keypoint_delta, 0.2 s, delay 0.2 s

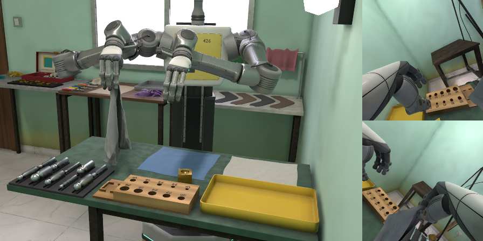R -218 218 1141, -1 95 -30, -3 -30 -95, 0, tips 17 43 135, 26 55 136, 6 51 135, -11 51 132. L -30 240 1086, -13 95 -27, 3 28 96, 40, tips 14 -22 134, 26 -79 136, 7 -77 135, -11 -78 132. Base. Camera 1303, 1 28 96, 100 -2 0

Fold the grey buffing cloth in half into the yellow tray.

R488481504508500499514500500t502520492i496488495m500495497r500500500 L538519491452488513451496520t500499500i499501499m500499500r500500500 B500500500
